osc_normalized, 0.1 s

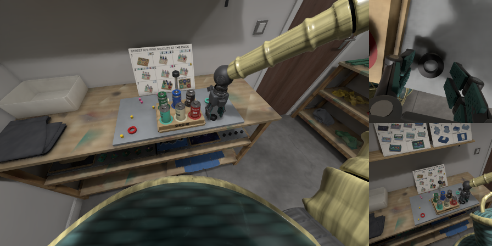R 618 -191 876, 1 0 -100, 18 -98 0, 62. Camera 127 -3 1378, 65 -2 -76, -4 -100 0

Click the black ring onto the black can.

[-0.001, -0.001, -0.030, 0.000, 0.000, 0.000, -0.11]
